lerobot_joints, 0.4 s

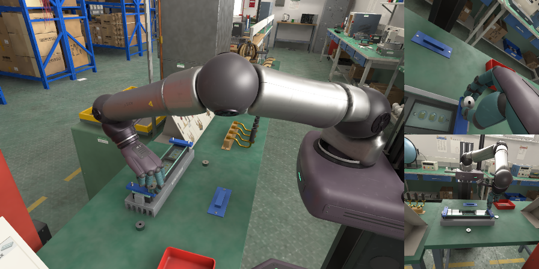R joints -38 75 -56 64 -121 -105 -1, 528 134 916, 0 -1 -100, -97 25 0, 17, tips 15 29 124, 24 60 126, 6 61 126, -10 43 56, -22 42 51. Torso joints 751. Base. Camera 258 587 1376, 24 -84 -49, -95 -30 4
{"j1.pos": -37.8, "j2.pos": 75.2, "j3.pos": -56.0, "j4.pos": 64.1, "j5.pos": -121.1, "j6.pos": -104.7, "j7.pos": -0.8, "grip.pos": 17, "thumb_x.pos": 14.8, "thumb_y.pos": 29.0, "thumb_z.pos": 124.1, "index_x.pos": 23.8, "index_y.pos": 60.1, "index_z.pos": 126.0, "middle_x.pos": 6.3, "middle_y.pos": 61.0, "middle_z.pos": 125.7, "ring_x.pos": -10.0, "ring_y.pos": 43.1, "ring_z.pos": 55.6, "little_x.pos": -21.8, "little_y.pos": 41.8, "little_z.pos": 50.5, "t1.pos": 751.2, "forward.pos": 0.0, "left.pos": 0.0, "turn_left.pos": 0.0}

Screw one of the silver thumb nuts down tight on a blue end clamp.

{"j1.pos": -36.7, "j2.pos": 67.6, "j3.pos": -54.5, "j4.pos": 84.9, "j5.pos": -96.7, "j6.pos": -89.5, "j7.pos": 33.9, "grip.pos": 2, "thumb_x.pos": 17.0, "thumb_y.pos": 45.2, "thumb_z.pos": 119.4, "index_x.pos": 21.8, "index_y.pos": 49.0, "index_z.pos": 122.1, "middle_x.pos": 5.7, "middle_y.pos": 51.7, "middle_z.pos": 121.8, "ring_x.pos": -10.1, "ring_y.pos": 43.4, "ring_z.pos": 55.4, "little_x.pos": -21.0, "little_y.pos": 41.0, "little_z.pos": 51.1, "t1.pos": 751.1, "forward.pos": 0.0, "left.pos": -0.3, "turn_left.pos": 0.0}
